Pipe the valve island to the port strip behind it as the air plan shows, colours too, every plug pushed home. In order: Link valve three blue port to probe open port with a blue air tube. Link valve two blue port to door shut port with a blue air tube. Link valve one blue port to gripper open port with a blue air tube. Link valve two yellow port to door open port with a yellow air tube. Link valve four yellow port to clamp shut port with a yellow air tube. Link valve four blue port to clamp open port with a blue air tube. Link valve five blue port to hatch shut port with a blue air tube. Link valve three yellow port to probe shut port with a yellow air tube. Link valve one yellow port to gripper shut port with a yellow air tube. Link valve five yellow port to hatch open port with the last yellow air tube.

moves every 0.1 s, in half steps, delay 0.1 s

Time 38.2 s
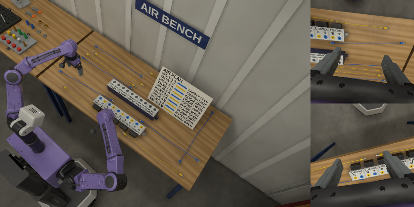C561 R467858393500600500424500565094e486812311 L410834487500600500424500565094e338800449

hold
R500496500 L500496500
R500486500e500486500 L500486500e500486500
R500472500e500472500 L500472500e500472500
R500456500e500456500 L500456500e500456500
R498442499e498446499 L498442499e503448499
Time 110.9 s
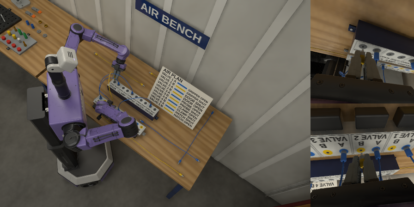C561 R469896458524584550410500543013e499801378 L468889511474581447590500457013e404819555

hold
hold
R500500500
hold
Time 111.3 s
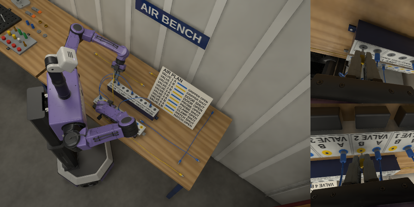C561 R469897458524583550410500543013e499801378 L468890511475581447590500457013e404819555

R500504500 L501502498
R502510501 L501506498
R502514501 L501512498
R502518501 L500516500
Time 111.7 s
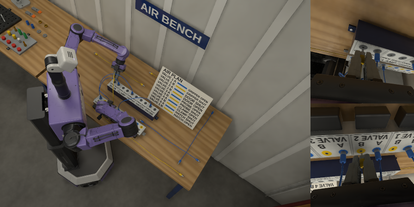C561 R469898458524584550410500543013e499802379 L468890511475581447590500457013e404819555

R500518500 L500518500
R501520498 L500520500
R500524500 L500522500
R500526500 L500526500
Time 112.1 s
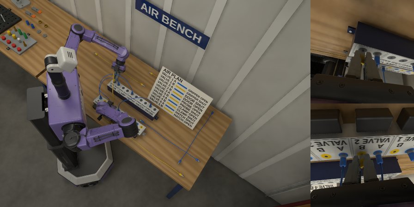C561 R469900458525583550410501543013e499805379 L468892511475581447590500457013e405820555

R500526500 L500526500
R500520500 L500520500
R500506500 L502506501
R500498500497500503500 L502496501
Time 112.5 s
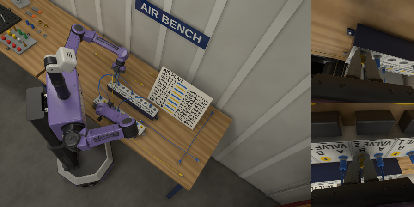C561 R469901458525582551410501543013e499806379 L468894511475581447590500457013e406820555

R500496500
hold
hold
hold
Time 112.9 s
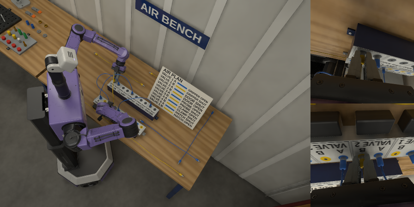C561 R469901458524583550410500543013e499805379 L468894511474581447590500457013e405820555

hold
hold
hold
hold
